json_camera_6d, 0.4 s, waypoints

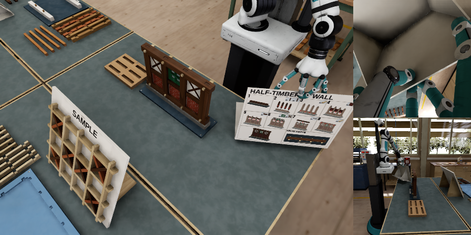R 487 -91 918, -3 83 55, -13 55 -83, 0, tips 0 -6 145, 90 -30 145, 6 7 147, -6 7 147, -90 -30 145. Base. Camera 1007, -1 -59 -81
{"arm": {"position": [0.487, -0.091, 0.918], "rotation": [0.992, 0.095, -0.087, -0.125, 0.547, -0.827], "gripper": 0.000, "thumb": [0.000, -0.006, 0.145], "index": [0.090, -0.030, 0.145], "middle": [0.006, 0.007, 0.147], "ring": [-0.006, 0.007, 0.147], "little": [-0.090, -0.030, 0.145]}, "base": [0.000, 0.000, 0.000]}

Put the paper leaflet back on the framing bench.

{"arm": {"position": [0.467, -0.086, 0.913], "rotation": [0.935, -0.296, 0.197, 0.328, 0.506, -0.798], "gripper": 0.007, "thumb": [0.000, 0.012, 0.132], "index": [0.089, -0.029, 0.145], "middle": [-0.006, -0.009, 0.134], "ring": [0.007, -0.009, 0.134], "little": [-0.089, -0.029, 0.145]}, "base": [0.000, 0.000, 0.000]}
